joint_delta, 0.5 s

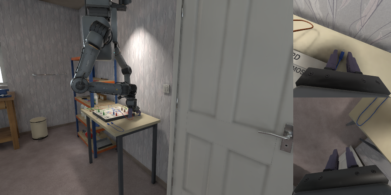R joints -27 9 -20 116 -25 -88 49, 218 -119 989, -4 3 -100, 4 100 3, 25. L joints 34 39 -121 73 12 -65 -33, 316 406 840, 49 52 -70, 73 -69 0, 30. Torso joints 716. Base. Camera 215 -1221 1355, 11 97 -20, 99 -11 2

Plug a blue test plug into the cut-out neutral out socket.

R500500500500500500500500 L474465509427494526511500 B500500500
